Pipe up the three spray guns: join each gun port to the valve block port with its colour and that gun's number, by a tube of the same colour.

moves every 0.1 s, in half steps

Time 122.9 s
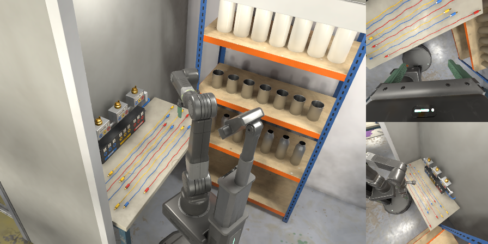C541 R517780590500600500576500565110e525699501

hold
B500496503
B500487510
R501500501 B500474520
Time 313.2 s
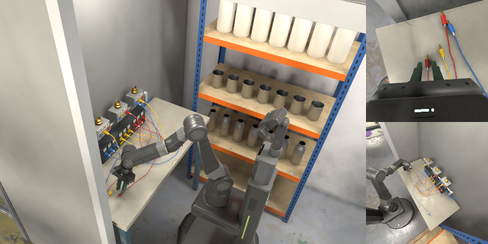C541 R430857514478593470420500560024e523754530

R500538500
R501528499
R503518500
R504508501
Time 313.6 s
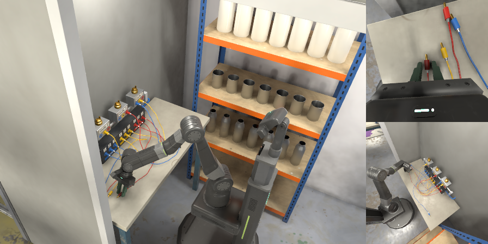C541 R430863513478593470420500560024e519756529

R501502501
hold
R501498501499500501476
hold
hold
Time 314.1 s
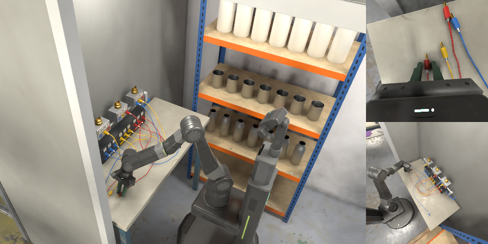C541 R430863513477593470420500560024e519756530

hold
hold
hold
R501496501
R501486501
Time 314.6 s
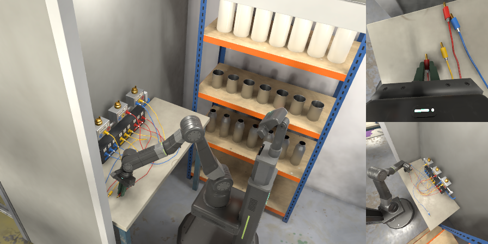C541 R430863513477593470420500560012e519756530

R503474503
R507460504
R507454507
R509456508
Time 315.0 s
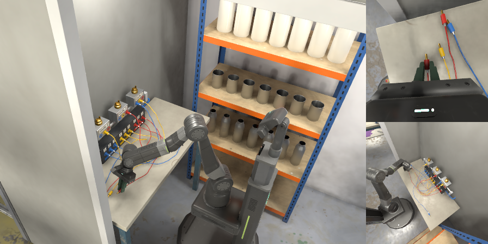C541 R430855514477593470420500560012e524754531

R509466508
R506480506
hold
hold
hold
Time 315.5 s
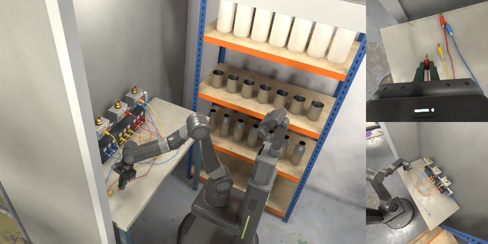C541 R431851515477593470420500560012e526752531

hold
R504488507
R510476516500502500500
R524460532500506500500
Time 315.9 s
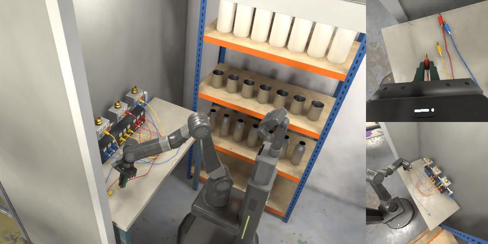C541 R432848518477593470421500561012e528752532

R538448549500512500500
R550442566500520500500
R555446575500526500500
R558452580501530499500
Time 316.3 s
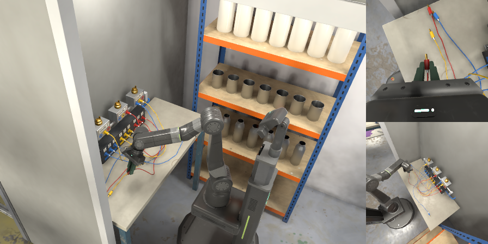C541 R443837532472592474432500573012e542747536

R557454585501532499500
R553456589501532499500
R551460590501530499500
R547464592500530500500
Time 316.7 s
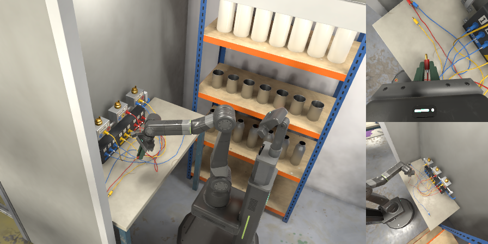C541 R454827552468593481451500587012e557745539

R544464595500532500500
R541464597501532499500
R539466600503532500500
R534470602503532500500
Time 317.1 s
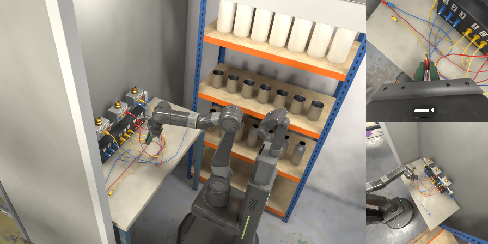C541 R463820573464593490473500596012e565745538

R530470603500532500500
R524470606500532500500
R522472606501530499500
R517474607501530499500
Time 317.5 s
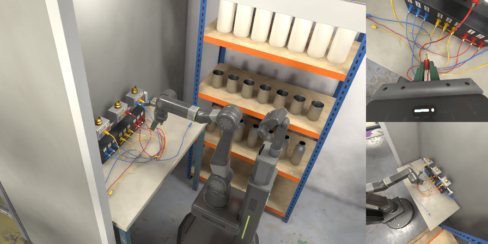C541 R468814596463593498496500600012e563745540

R515476607501532499500
R510478609501532501500
R506480610501532501500
R500482610501532499500
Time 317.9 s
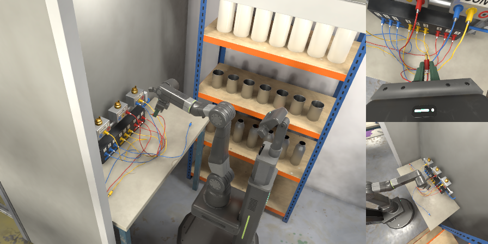C541 R470810617463593506517501598012e555746546

R493484609501532499500
R486488608500532500500
R479492606501530501500
R472500599503524500500
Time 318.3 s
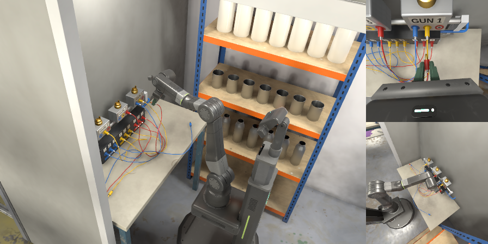C541 R466807644466593515542500591012e543749559

R468508584501518501500
R465516558501510501500
R468518535
R475514517500502500500
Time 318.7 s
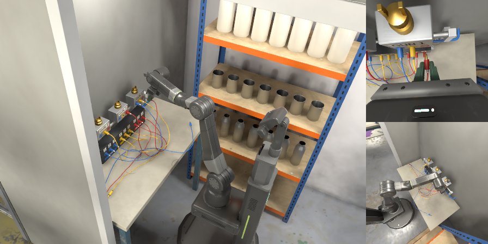C541 R458811656467593518548500588012e533755569

R486508506
R494502500
hold
hold
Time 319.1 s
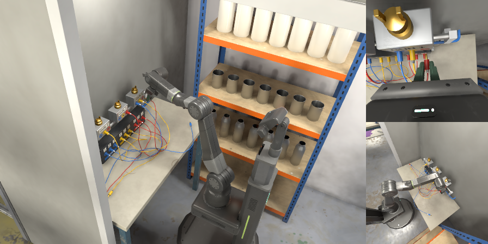C541 R457811656467593518548500587012e531756571

hold
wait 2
R501500496
hold
R501498496
